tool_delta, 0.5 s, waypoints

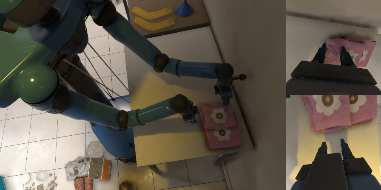R 108 1023 350, 31 95 6, 5 5 -100, 46. L 274 1018 436, 18 97 -15, 6 -16 -99, 46. Base. Camera 1108, -13 89 43, 99 14 0

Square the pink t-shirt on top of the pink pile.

R495471509497496497500 L501488510502502500500 B500500499
